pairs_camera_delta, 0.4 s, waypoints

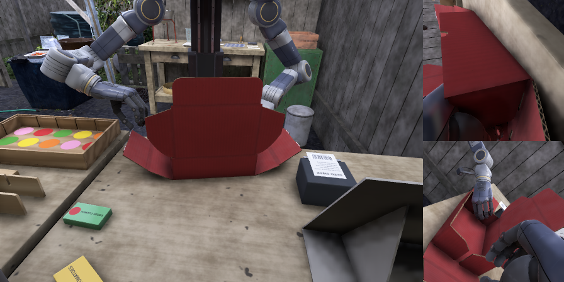R -218 -53 697, 32 89 34, 95 -32 -7, 21, tips 15 29 124, 21 65 125, 4 65 125, -12 65 121, -28 67 109. L 111 52 764, 9 93 -37, 99 -7 8, 0, tips 14 -42 124, 21 -55 125, 5 -53 125, -12 -51 120, -28 -50 109. Base. Camera 445, 2 -87 -49

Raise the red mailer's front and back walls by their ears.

R: position x=-67 y=+33 z=+6 rotation rx=+1.2 ry=+4.8 rz=-8.7 thumb thumb_x=-1 thumb_y=-1 thumb_z=+0 index index_x=+0 index_y=+0 index_z=+0 middle middle_x=+0 middle_y=+0 middle_z=+0 ring ring_x=+0 ring_y=+0 ring_z=+0 little little_x=+0 little_y=+0 little_z=+0 | L: position x=+0 y=+6 z=+4 rotation rx=+0.4 ry=+0.0 rz=+0.1 grip=+1 thumb thumb_x=+6 thumb_y=-34 thumb_z=-20 index index_x=-1 index_y=+17 index_z=-7 middle middle_x=+0 middle_y=+11 middle_z=-6 ring ring_x=+0 ring_y=+3 ring_z=-1 little little_x=+1 little_y=+2 little_z=-1 | base forward=+0 left=+0 turn_left=+0.0
